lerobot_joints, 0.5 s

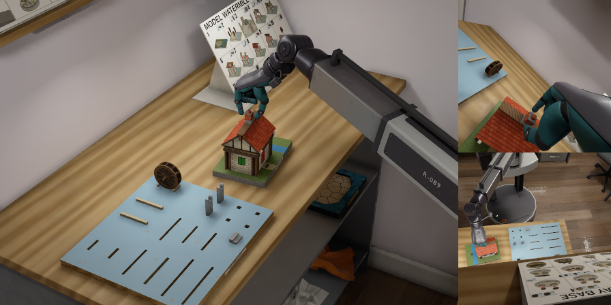R joints 40 101 204 18 -67 -31, 678 -444 1026, 2 -2 -100, 98 -19 2, 13, tips 15 25 122, 15 70 123, 7 36 84, -9 31 78, -18 32 70. Torso joints 592. Base. Camera 345 1084 1954, 20 -80 -56, -97 -24 -2
{"j1.pos": 40.1, "j2.pos": 101.1, "j3.pos": 204.5, "j4.pos": 18.1, "j5.pos": -67.3, "j6.pos": -31.2, "grip.pos": 13, "thumb_x.pos": 14.8, "thumb_y.pos": 25.2, "thumb_z.pos": 121.7, "index_x.pos": 15.0, "index_y.pos": 69.9, "index_z.pos": 122.6, "middle_x.pos": 6.7, "middle_y.pos": 35.6, "middle_z.pos": 84.3, "ring_x.pos": -8.6, "ring_y.pos": 31.5, "ring_z.pos": 78.1, "little_x.pos": -18.4, "little_y.pos": 32.5, "little_z.pos": 69.8, "t1.pos": 592.1, "forward.pos": 0.0, "left.pos": 0.0, "turn_left.pos": 0.0}

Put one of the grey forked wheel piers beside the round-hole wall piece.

{"j1.pos": 38.3, "j2.pos": 103.3, "j3.pos": 193.8, "j4.pos": 14.0, "j5.pos": -66.8, "j6.pos": -21.9, "grip.pos": 13, "thumb_x.pos": 15.3, "thumb_y.pos": 27.8, "thumb_z.pos": 121.2, "index_x.pos": 15.1, "index_y.pos": 69.4, "index_z.pos": 122.6, "middle_x.pos": 6.6, "middle_y.pos": 36.3, "middle_z.pos": 86.3, "ring_x.pos": -8.7, "ring_y.pos": 30.9, "ring_z.pos": 76.9, "little_x.pos": -17.9, "little_y.pos": 32.5, "little_z.pos": 70.0, "t1.pos": 592.1, "forward.pos": 0.0, "left.pos": 0.0, "turn_left.pos": 0.0}
